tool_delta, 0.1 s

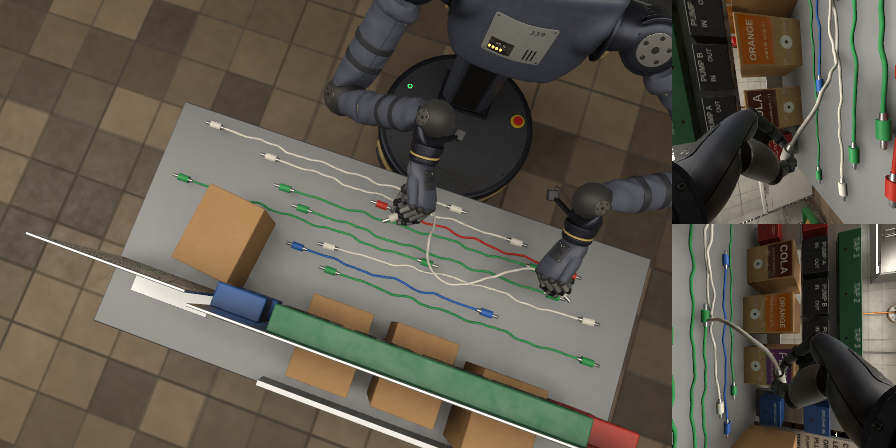R 108 1135 208, -59 72 -36, 40 -12 -91, 4, tips 18 34 123, 18 60 125, 7 45 63, -10 43 56, -22 42 51. L 464 1203 54, 39 68 -62, 85 -1 53, 5, tips 17 -33 124, 16 -60 125, 7 -45 62, -10 -43 56, -22 -42 51. Base. Camera 1345, -2 99 16, 100 2 0

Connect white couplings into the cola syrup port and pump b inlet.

R514515471490503493496t502525489i502474488m500500500r500499500l500500500 L511512484513501512495t501481493i503518494m500500500r499501500l500500500 B500500500
